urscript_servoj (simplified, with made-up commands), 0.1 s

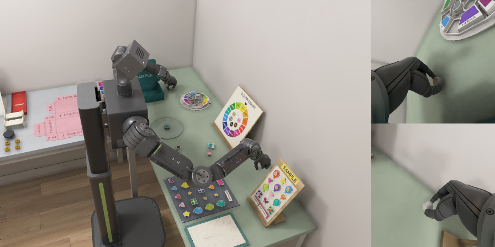R joints 53 33 -45 73 38 -66 27, 669 -245 64, -1 0 -100, 100 0 -1, 9, tips 13 23 104, 13 52 105, 5 38 53, -8 36 47, -19 35 43. L joints 91 91 -124 89 44 -30 42, 418 624 12, -8 30 -95, -97 -26 0, 9, tips 13 -24 104, 13 -54 105, 6 -37 59, -9 -34 53, -18 -33 48. Torso joints 725. Base. Camera -49 -1219 1265, 24 74 -64, 96 -27 5
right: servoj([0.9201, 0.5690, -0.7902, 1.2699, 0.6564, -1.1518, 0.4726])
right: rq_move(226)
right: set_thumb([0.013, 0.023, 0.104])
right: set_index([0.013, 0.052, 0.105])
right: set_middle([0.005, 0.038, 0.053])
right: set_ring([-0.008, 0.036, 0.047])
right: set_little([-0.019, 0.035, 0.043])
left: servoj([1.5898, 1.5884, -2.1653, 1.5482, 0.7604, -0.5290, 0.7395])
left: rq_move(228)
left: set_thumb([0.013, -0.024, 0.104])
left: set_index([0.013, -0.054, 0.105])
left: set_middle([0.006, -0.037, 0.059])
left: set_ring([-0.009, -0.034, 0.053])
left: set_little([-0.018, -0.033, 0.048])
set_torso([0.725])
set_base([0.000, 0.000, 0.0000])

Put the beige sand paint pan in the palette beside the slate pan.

right: rq_move(255)
right: set_thumb([0.014, 0.034, 0.101])
right: set_index([0.015, 0.041, 0.102])
right: set_little([-0.018, 0.034, 0.043])
left: servoj([1.6050, 1.6080, -2.1437, 1.5696, 0.7861, -0.5583, 0.6961])
left: rq_move(255)
left: set_thumb([0.014, -0.036, 0.101])
left: set_index([0.014, -0.043, 0.102])
left: set_middle([0.006, -0.037, 0.057])
left: set_ring([-0.009, -0.034, 0.052])
left: set_little([-0.018, -0.033, 0.046])
